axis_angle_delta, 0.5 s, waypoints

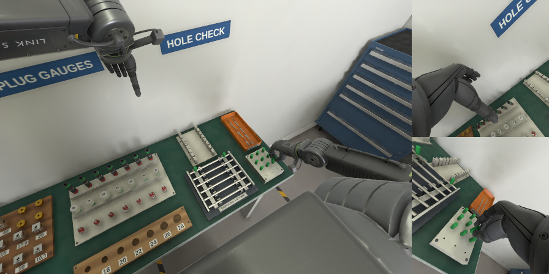R 328 -467 931, 7 0 -100, 100 2 7, 6, tips 12 29 105, 18 48 106, 3 47 105, -8 34 55, -18 33 50. L 561 -65 1278, 0 0 -100, -100 0 0, 81, tips 13 10 103, 18 -89 104, 3 -90 105, -11 -90 102, -24 -88 86. Base. Head -29 52. Camera 118 -39 1557, 54 -30 -79, -48 -88 0

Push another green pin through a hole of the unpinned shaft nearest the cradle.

right position: 8.3 11.0 0.1; rotation: 0.39 -0.89 0.22 0.2; gripper: 0.0; thumb: 0.2 0.8 -0.2; index: -0.1 -0.7 -0.2; middle: 0.0 0.0 0.0; ring: 0.0 0.0 0.0; little: 0.0 0.0 0.0
left position: 0.1 0.0 -0.1
base: 0.0 0.0 0.0
